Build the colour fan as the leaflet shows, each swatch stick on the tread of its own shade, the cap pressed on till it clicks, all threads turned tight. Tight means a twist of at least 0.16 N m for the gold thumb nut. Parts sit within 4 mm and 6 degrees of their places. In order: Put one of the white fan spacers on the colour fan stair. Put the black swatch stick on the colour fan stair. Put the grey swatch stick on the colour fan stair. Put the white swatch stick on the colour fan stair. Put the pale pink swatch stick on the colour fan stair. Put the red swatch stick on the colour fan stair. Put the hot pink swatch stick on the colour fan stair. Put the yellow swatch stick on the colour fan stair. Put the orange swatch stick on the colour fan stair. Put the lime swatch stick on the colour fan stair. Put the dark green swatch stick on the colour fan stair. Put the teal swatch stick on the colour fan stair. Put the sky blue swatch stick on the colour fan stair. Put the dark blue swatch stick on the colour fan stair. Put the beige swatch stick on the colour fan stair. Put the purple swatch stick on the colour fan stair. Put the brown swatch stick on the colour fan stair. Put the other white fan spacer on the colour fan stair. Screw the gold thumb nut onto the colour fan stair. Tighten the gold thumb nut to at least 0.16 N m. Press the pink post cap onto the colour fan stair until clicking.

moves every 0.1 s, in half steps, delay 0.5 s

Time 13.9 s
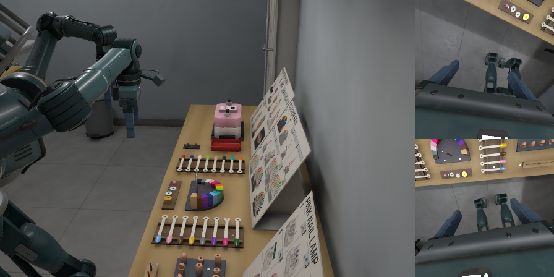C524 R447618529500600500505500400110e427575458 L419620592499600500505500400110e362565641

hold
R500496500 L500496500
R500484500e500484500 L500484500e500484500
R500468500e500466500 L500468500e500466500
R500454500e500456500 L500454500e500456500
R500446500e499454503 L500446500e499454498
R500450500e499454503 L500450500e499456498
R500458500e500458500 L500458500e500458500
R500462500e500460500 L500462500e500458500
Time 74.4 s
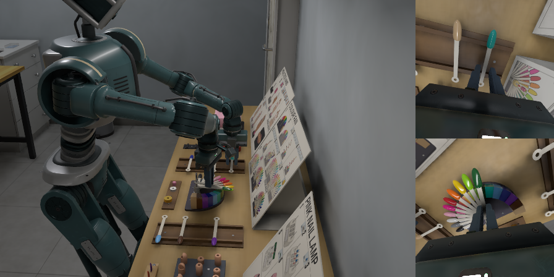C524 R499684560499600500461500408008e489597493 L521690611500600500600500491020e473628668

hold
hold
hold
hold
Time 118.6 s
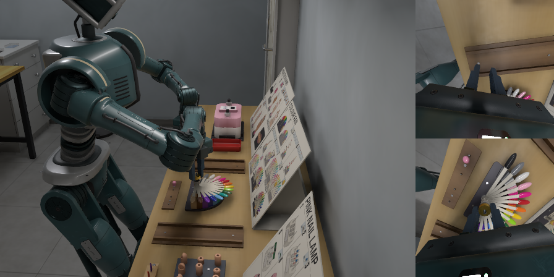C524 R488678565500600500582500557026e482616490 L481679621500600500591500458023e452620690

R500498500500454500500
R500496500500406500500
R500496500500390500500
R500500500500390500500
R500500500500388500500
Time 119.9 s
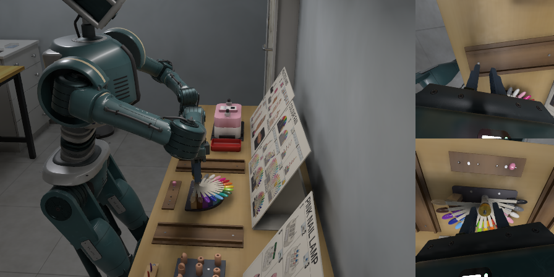C524 R488678564500600500468500595035e485609491 L481679621500600500591500458023e452620690

R500500500498390501500
R500500500500390500500
R500500500500388500500e506476509
R500500500498388501500
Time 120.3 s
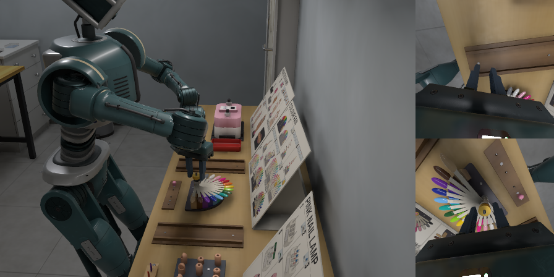C524 R488678564500600500408500540035e487603492 L481679621500600500591500458023e452620690

R500500500498390501500
R500500500500390500500
R500500500500388500500
R500500500498388501500
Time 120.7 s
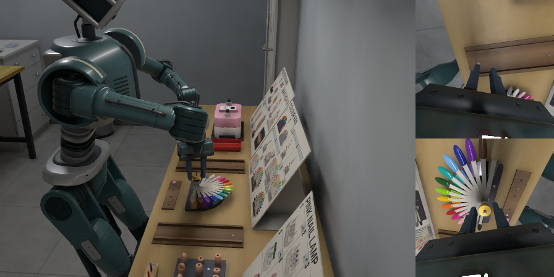C524 R489678564500600500405500468035e488599493 L481679621500600500591500458023e452620690

R500500500498390501500
R500500500500390500500
R500500500500388500500
R500500500498390501500e503480514
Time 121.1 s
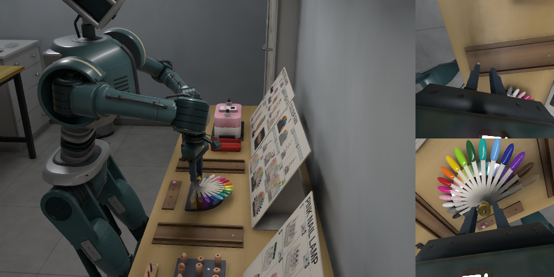C524 R488678564500600500470500405035e489595495 L481679621500600500591500458023e452620690

R500500500498396501465
R500500500499436498500
R500502500500478500500
R500500500500496500500
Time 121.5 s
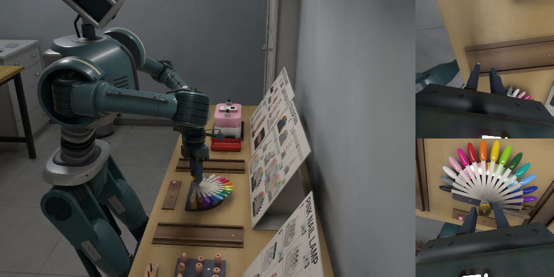C524 R489678564500600500551500414035e490591496 L481679621500600500591500458023e452620690

R500500500500508500500
R500500500500548500500
R500500500500588500500
R500500500502606499500
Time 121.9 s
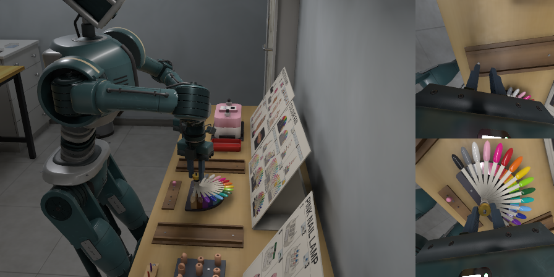C524 R488678564500600500590500457026e490588498 L481679621500600500591500458023e452620690

R500500500502610499500
R500500500502612499500
R500500500502612499500e498514494
R500500500503612501500
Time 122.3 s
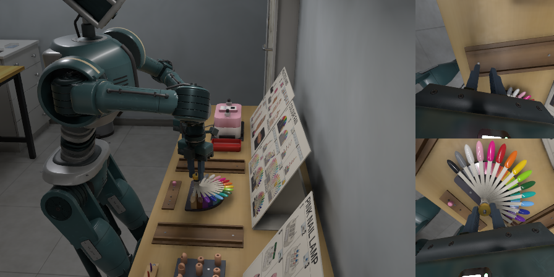C524 R488678564500600500578500437025e490589498 L481679621500600500591500458023e452620690

R500500500503610501500
R500500500502610499500
R500500500502612499500
R500500500502612499500e496514491
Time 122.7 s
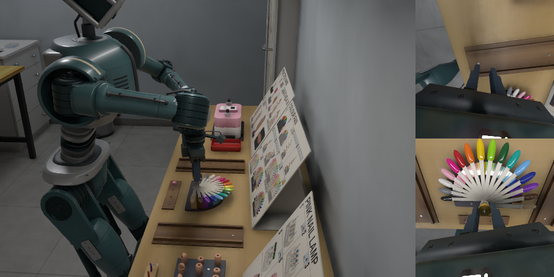C524 R488678564500600500506500400025e490592496 L481679621500600500591500458023e452620690

R500500500502612499500
R500500500502610499500
R500500500502610499500
R500500500500610500500
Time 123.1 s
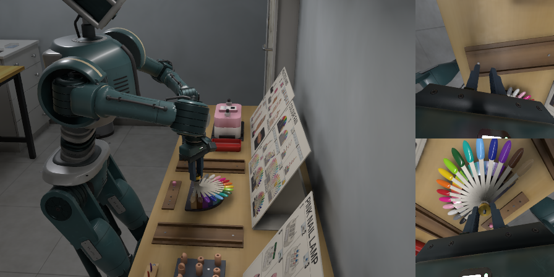C524 R488678564500600500438500421025e489596495 L481679621500600500591500458023e452620690

R500500500500612500500
R500500500501612497500
R500500500500610500500
R500500500500610500500e494518496
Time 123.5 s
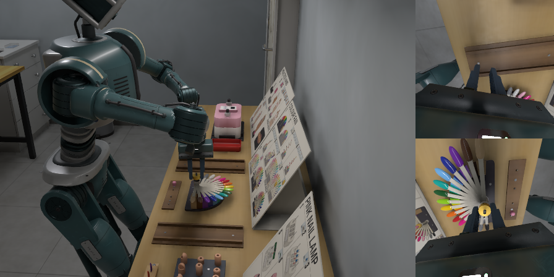C524 R488678564500600500400500504025e488600493 L481679621500600500591500458023e452621690

R500500500500612500500
R500500500500612500500
R500500500500612500500
R500500500502610499500
